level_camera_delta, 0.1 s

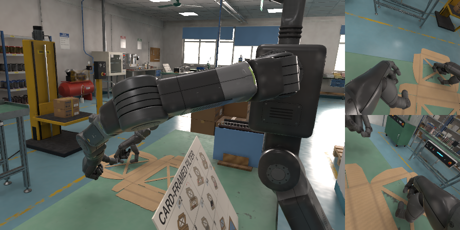R -190 483 1030, 1 98 -18, -100 0 -9, 14, tips 17 26 106, 17 67 107, 7 43 74, -10 41 66, -21 39 60. L -227 406 829, 47 62 62, 86 -50 -14, 28, tips 16 -17 107, 16 -77 107, 6 -43 75, -10 -40 66, -21 -39 59. Base. Camera 502, 1 23 97, 100 -4 0

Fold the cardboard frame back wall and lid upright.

R498517501500500500501t500500500i500500500m500500500r500500500l500500500 L500500500500500500501t500500500i500501500m500500500r500500500l500500500 B500500500
